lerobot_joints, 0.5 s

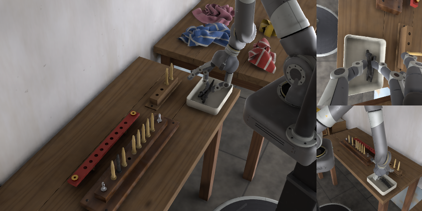R joints 2 43 -21 126 66 45 -127, 486 -48 904, 16 37 -92, 88 37 30, 7, tips 0 -16 175, 30 96 176, 0 14 178, -30 104 173. Torso joints 878. Base. Camera -414 982 1965, 58 -47 -66, -62 -78 1
{"j1.pos": 1.7, "j2.pos": 43.1, "j3.pos": -21.3, "j4.pos": 126.1, "j5.pos": 65.8, "j6.pos": 45.0, "j7.pos": -127.2, "grip.pos": 5, "thumb_x.pos": 0.0, "thumb_y.pos": -16.5, "thumb_z.pos": 175.3, "index_x.pos": 30.3, "index_y.pos": 96.2, "index_z.pos": 175.5, "middle_x.pos": 0.0, "middle_y.pos": 14.3, "middle_z.pos": 177.8, "ring_x.pos": -30.3, "ring_y.pos": 103.6, "ring_z.pos": 173.0, "t1.pos": 877.6, "forward.pos": 0.0, "left.pos": 0.0, "turn_left.pos": 0.0}

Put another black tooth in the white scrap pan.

{"j1.pos": 4.4, "j2.pos": 48.2, "j3.pos": -21.2, "j4.pos": 120.8, "j5.pos": 65.1, "j6.pos": 46.7, "j7.pos": -128.6, "grip.pos": 0, "thumb_x.pos": 0.0, "thumb_y.pos": -11.9, "thumb_z.pos": 173.4, "index_x.pos": 30.3, "index_y.pos": 98.1, "index_z.pos": 174.5, "middle_x.pos": 0.0, "middle_y.pos": 7.3, "middle_z.pos": 175.8, "ring_x.pos": -30.3, "ring_y.pos": 109.1, "ring_z.pos": 169.3, "t1.pos": 877.3, "forward.pos": 0.0, "left.pos": 0.0, "turn_left.pos": 0.0}
